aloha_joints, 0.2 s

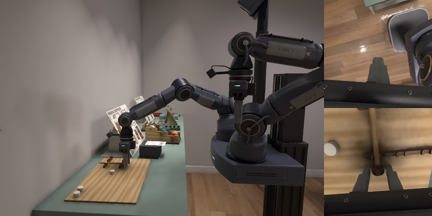R joints -38 84 -46 52 31 62 7, 601 18 30, 0 0 -100, 2 -100 0, 32. L joints -22 -44 -21 122 -35 100 -19, 152 364 322, 0 0 -100, -34 -94 0, 0. Torso joints 542. Base. Camera 325 1040 444, 9 -99 -13, -100 -9 0
[-0.389, -0.763, -0.366, 2.138, -0.607, 1.746, -0.332, 0.00, -0.655, 1.458, -0.798, 0.912, 0.548, 1.086, 0.127, 0.29, 0.542, 0.000, 0.000, 0.000]

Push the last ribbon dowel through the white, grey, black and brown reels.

[-0.389, -0.763, -0.366, 2.138, -0.607, 1.746, -0.332, 0.00, -0.657, 1.455, -0.798, 0.919, 0.549, 1.079, 0.128, 0.29, 0.542, 0.000, 0.000, 0.000]
